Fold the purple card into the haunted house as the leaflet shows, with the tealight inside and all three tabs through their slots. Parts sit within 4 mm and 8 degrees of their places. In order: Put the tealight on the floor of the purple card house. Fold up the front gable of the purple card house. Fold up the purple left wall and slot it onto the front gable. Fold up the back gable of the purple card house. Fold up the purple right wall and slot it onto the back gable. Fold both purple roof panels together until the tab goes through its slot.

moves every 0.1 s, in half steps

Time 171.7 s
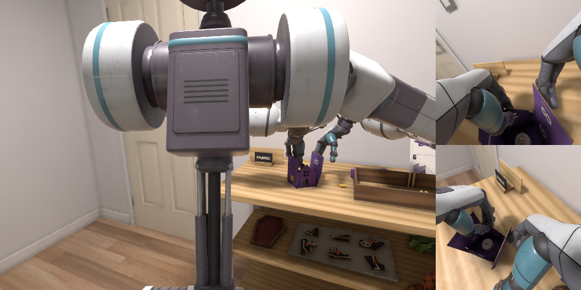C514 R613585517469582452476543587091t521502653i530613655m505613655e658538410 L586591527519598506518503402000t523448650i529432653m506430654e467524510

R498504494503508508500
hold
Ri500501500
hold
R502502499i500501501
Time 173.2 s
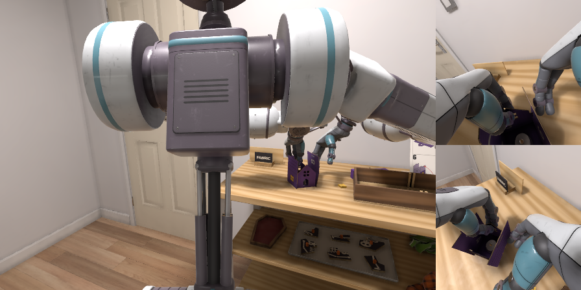C514 R609586515464581454478541589090t521502653i529613655m505613655e658537406 L586591527519598506518503402000t523448650i529432653m506430654e466529508

R497502500 L500512507493500500500t503485494m499504498
L499512508493500500500
R497502500
R496502501 L500510500500500500500
R493502500i500500501 L501510494503500500500
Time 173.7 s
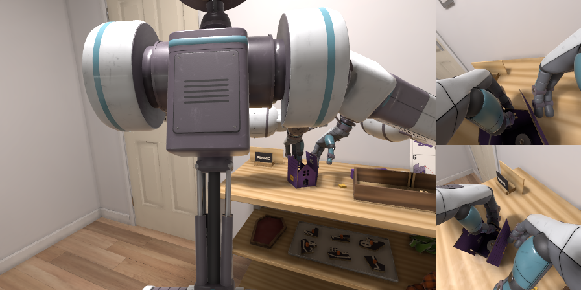C514 R608586515464581454478541589090t521502653i530613654m505613655e658538406 L586591528519598504518500402000t523448650i529432653m505430654e465529508

R492502499 L501510494504500502500
R492502499 L502510496504500502500
R493502500 L500510497
hold
hold
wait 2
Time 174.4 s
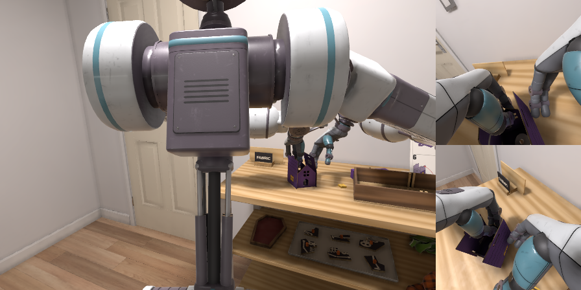C514 R607586515464581454478541589090t521502653i529613655m505613655e658538406 L586591527519598506518503402000t523448650i529432653m505430654e466529508

R511502502 L500506500
R520502503 L500502500t502488495i500511495m501502499
R518502504 Lt500496499i500504499m500501500
Lt500501500i500499500m499500500
R500500500 Lm500499500
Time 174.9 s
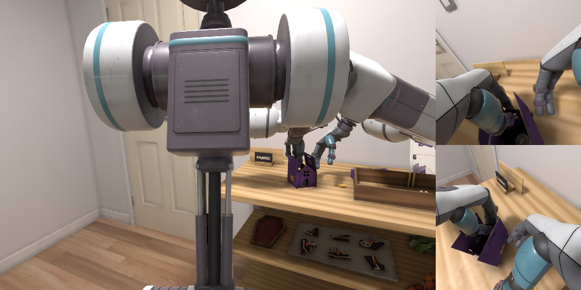C514 R610587515464581454478541589091t521502653i530613655m505613655e658538406 L586590527519598506518502402000t523450651i529431654m504429654e466529508

Lt500501500i500499500
Li500499500m500499500
Lt500503500i500497500m500497500
Lt500508501i500494500m500494500
Lt499510501i500494500
Lt499508502i500495501
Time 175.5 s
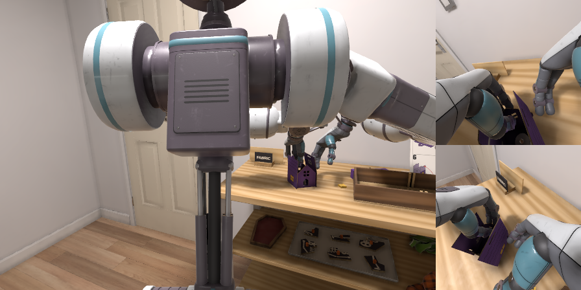C514 R610586515464581454478541589091t521502653i530613655m505613655e658538406 L586591527519598506518502402014t522458652i529424654m505423654e466530508

Rt500502500m500498500 L500498500m501498501
R499500506t500506500i500496500m500495500 L500490500t499503501
R498500511t500509500i500493500m500492500 L498480501t500503500i501498500m501498500
R498502514t500511500i500490500m500490500 L497470502t500505500i501496500m500496500e496480508
R498502514t500512500i500489500m500489500 L497462502497502500500e494476509
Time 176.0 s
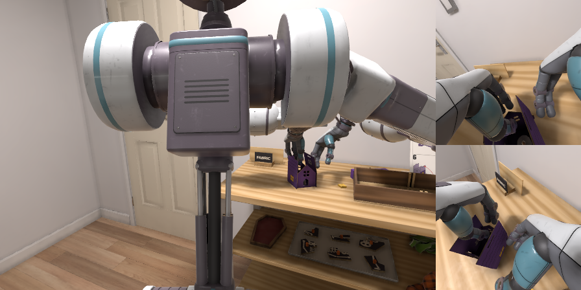C514 R609587517464581454478541588072t521512653i530605655m505604655e657539408 L585586528519598506518502402024t521464653i530420654m506420654e466528509

R498502511t500511500i500489500m500488500 L497448502494502499500e490472510
R500500510t500510500i500489500m500488500 L492440503492504499500t500502500i500498500m500498500e484472509
Rt500509500i500489500m500489500 L484442502488506497500t500504500i500496500m500497500e470478510
Rt500509500i500489500m500495500 L475456496481506492500m500497500e454492509
Rt500508500i500494500m500495500 L461476492473506488500e435510506
